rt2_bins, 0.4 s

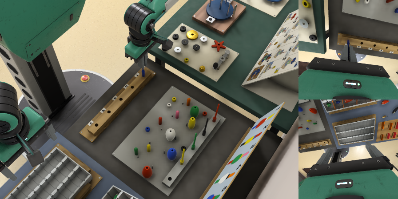R 452 -343 1063, 0 0 -100, 0 -100 0, 110. L 385 131 852, 0 0 -100, 0 -100 0, 4. Base. Camera 858 -423 1797, -33 41 -85, 79 61 -2

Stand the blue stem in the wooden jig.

0 128 128 128 128 128 128 0 128 128 118 128 128 128 208 128 128 128
